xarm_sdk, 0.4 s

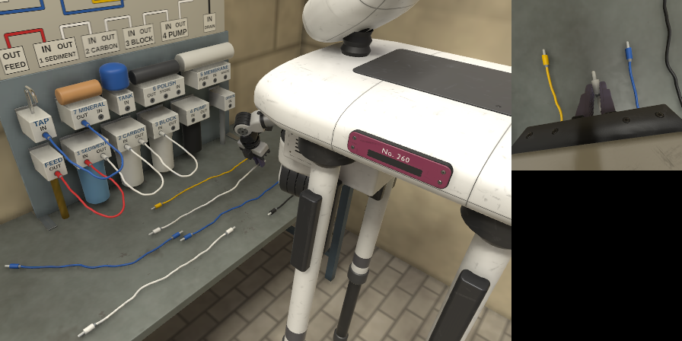R 649 -318 70, 2 -44 -90, -100 -2 0, 12. Base. Camera -154 637 855, 54 -63 -55, -74 -67 3
arm.set_servo_cartesian([648.8, -317.6, 70.3, -179.7, -26.0, -88.7])
arm.set_gripper_position(94)
base.move(0.0, 0.0, 0.0)

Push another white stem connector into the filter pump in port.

arm.set_servo_cartesian([582.0, -294.2, 165.8, -179.8, -25.6, -73.1])
arm.set_gripper_position(0)
base.move(0.1, 0.0, 0.0)
